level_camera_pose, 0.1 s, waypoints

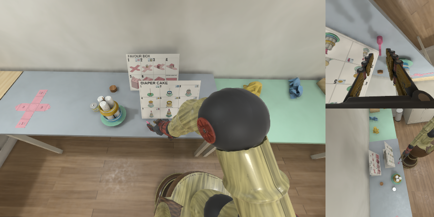R -66 807 371, -44 78 45, -71 1 -70, 36. Base. Camera 1781, 0 85 52, 100 0 0
R484702343456578545429501430036 B500500500

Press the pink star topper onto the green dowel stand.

R480709346456578545429501430036 B499500500
